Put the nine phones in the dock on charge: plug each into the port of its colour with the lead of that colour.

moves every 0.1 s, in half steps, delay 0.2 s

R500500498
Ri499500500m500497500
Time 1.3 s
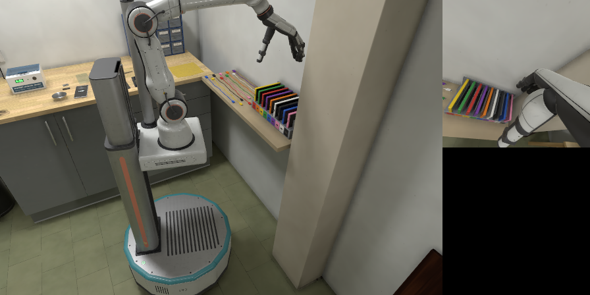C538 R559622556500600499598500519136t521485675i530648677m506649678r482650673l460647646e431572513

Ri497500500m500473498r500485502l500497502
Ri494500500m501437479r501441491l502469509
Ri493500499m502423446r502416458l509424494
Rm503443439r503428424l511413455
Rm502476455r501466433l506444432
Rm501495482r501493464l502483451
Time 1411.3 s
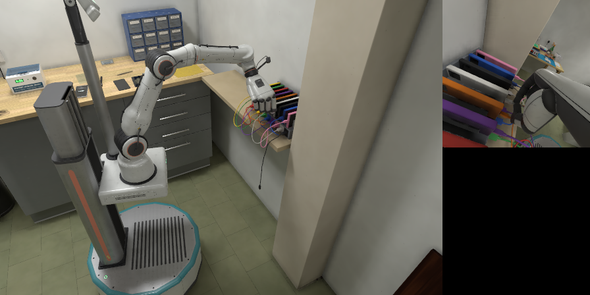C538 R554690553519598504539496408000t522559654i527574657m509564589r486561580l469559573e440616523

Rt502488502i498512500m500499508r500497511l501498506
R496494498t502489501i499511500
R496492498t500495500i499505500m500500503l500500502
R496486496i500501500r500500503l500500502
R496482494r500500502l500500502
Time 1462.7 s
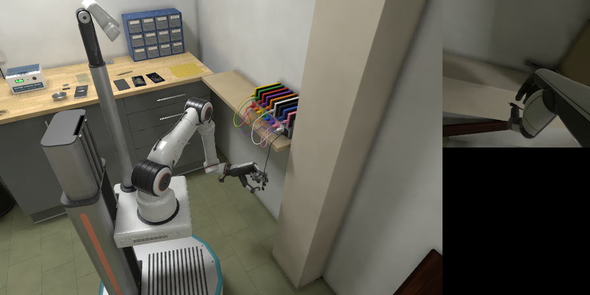C538 R551781517565527429576474560008t524546654i525588656m509562605r486557594l470555584e474667519

R492502499497476486500
R494502498497478488500
R496500498
R498500496498496496500
R500498498
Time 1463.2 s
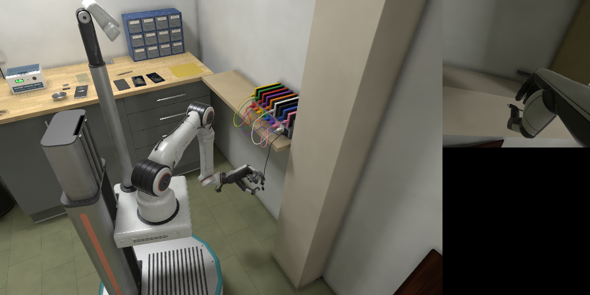C538 R550781519582518446557468576008t524546654i525588656m509562605r486557594l470555584e475672520

R500498498500500500500
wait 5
R500498498
hold
hold
R502498494
R505498492
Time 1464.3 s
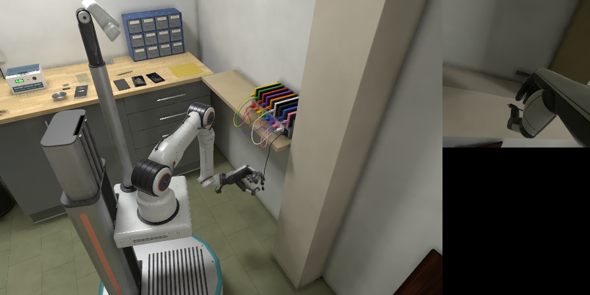C538 R550781518583517446556468576008t524546654i525588656m509562605r486557594l470555584e476673520

R509498489
R511496489
R509496489
R507496491
hold
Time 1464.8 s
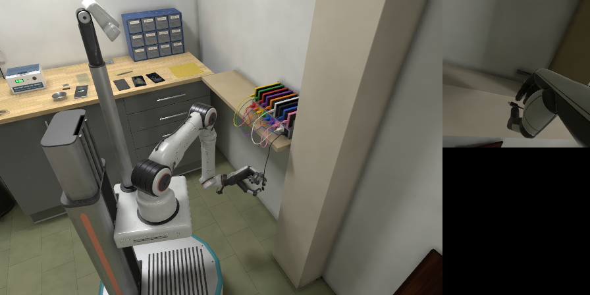C538 R552781516583517446556468576008t524546654i525588656m509562605r486557594l470555584e478673518

R500498498
Rt500502500i500497500
Rt500505500i500495500
hold
Ri501495500
Rt500502500i501495500
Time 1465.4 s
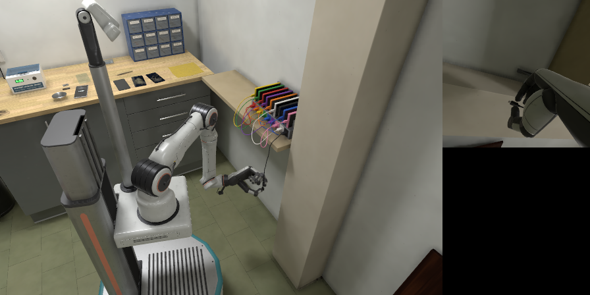C538 R553781516583517446556468576003t524549654i525585657m509562605r486557594l470555584e479673518

Rt500502500i501495500
Rt500503500i500495500
Rt500504500i500495500
Rt500501499i500498499
Rt501506497i501494496m500500497r500501497l500500498
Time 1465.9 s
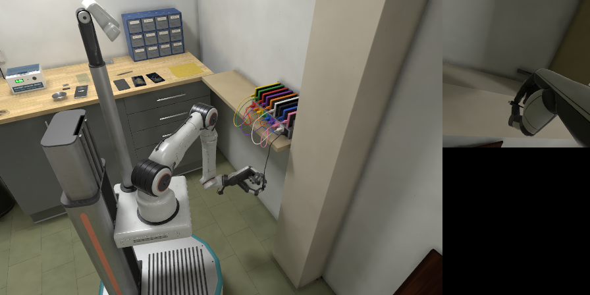C538 R553781516583517446556468576000t524552655i526579657m509562605r486557594l470555584e479673518

Rt502510494i503489493m500499495r500500496l501500496
Rt502512494i503488493r500500496
Rt501513494i502488493m500500495r500500496l501501496
Ri501488494m500500495r500500496l501501496
Rt502512495r500500496
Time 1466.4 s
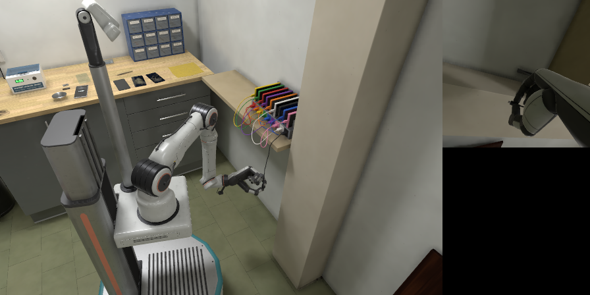C538 R553781516583517446556468576000t525554654i528577656m509561600r486557590l470556581e479673518

Rm500500496r499501496l500501497
Rm500500496r499501496l500501497
Rt502509496i502491495m500500497l500500498
Rt500503499i500497499m500500501r500499501l501499501
Rt500499500i500501500m500500503r501499503
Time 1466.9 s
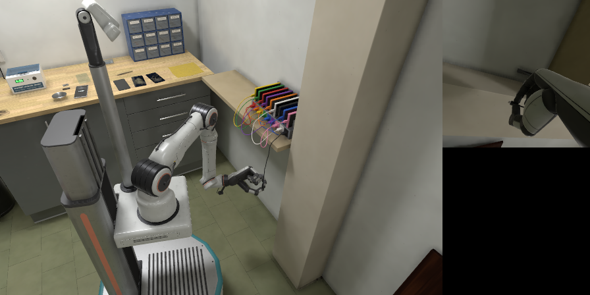C538 R553781516583517446556468576000t524554654i527577656m509561593r486558584l470557575e479673518

Rt500499500
Rt500498499i500502499
Rt500498499i500502499
Rt500495500i499507500m500500502r499500501l500500502
Rt500495501m500500503r499500503l500500504
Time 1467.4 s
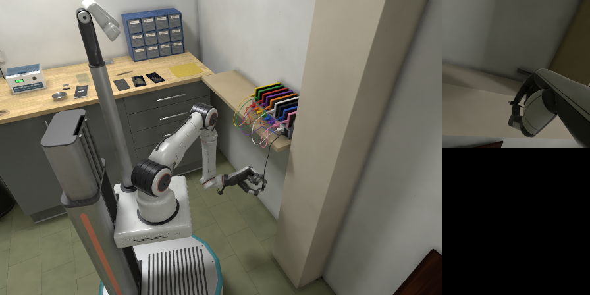C538 R553781516583517446556468576000t524551654i526579656m509561596r487557586l470556577e479673518

Rt500498501m499500507l500499505
Rm499500507r500500503l500499505
Rm500500503r500500503l500500503
Rm500501503r500500503l500500502
Rr500500503
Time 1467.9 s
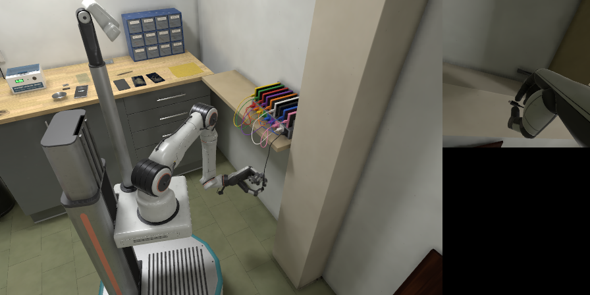C538 R553781516583517446556468576005t524547655i526586657m509561603r486557590l470555583e479673518

Rl501500501
Rm500500501
R498498500m500500501
R496498500502500502500
R496496500
R496496500502498502500
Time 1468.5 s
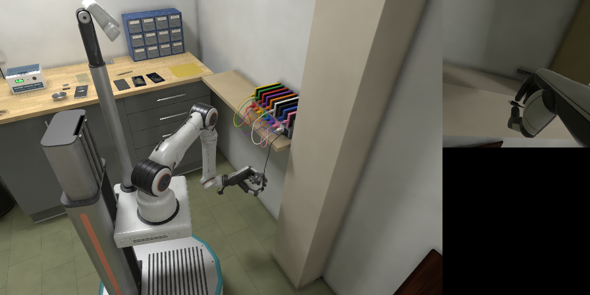C538 R553781516583517446556468576005t524548655i526586657m509562605r486557593l470556584e479673518

R498498500502498502500
hold
hold
Rt501503500i500497500
Rt500505500i500495500
